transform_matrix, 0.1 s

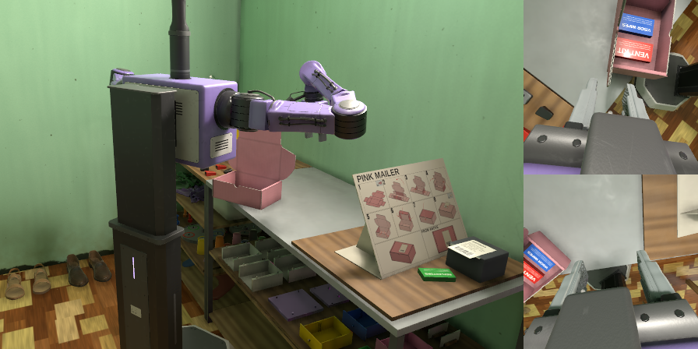R 381 -319 322, 7 -9 -99, -45 -89 5, 68. L 519 192 226, 0 -57 -82, -100 0 0, 36. Base. Camera -1010 -976 649, 81 51 -30, 54 -84 4
right matrix: 0.888 -0.454 0.070 0.381 -0.447 -0.890 -0.091 -0.319 0.104 0.049 -0.993 0.322; gripper: 0.068
left matrix: 0.003 -1.000 -0.001 0.519 -0.819 -0.002 -0.573 0.192 0.573 0.002 -0.819 0.226; gripper: 0.036
base: 0.000 0.000 0.000

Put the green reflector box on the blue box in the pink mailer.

right matrix: 0.844 -0.530 0.077 0.367 -0.522 -0.846 -0.109 -0.396 0.123 0.052 -0.991 0.340
left matrix: 0.003 -1.000 0.000 0.519 -0.820 -0.002 -0.572 0.192 0.572 0.002 -0.820 0.226
